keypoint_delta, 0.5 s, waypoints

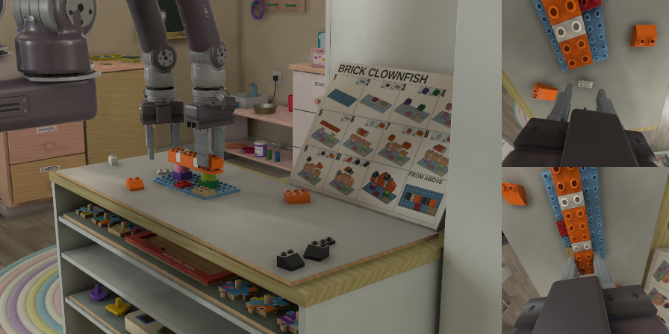R -89 391 1571, 0 100 0, 75 0 66, 31. L -207 413 1723, 0 100 0, -97 0 -25, 46. Base. Camera 472, 0 25 97, 100 1 0

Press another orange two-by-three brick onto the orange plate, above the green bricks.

R499504500524501520478501479 L500500500 B500500500
